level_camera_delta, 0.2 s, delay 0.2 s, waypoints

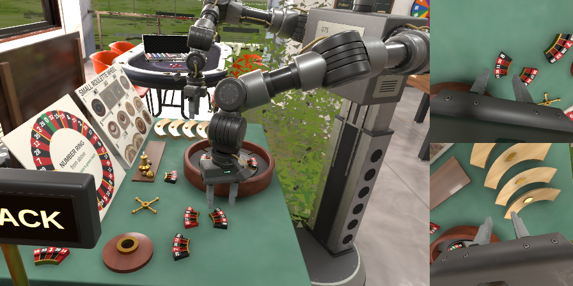R -54 439 1125, 0 100 0, 30 0 95, 41. L 48 493 645, 0 100 0, -96 0 -28, 49. Base. Camera 557, 3 45 89, 100 -6 0

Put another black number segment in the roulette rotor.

R500500500500499500500 L500507500500500500500 B500500500
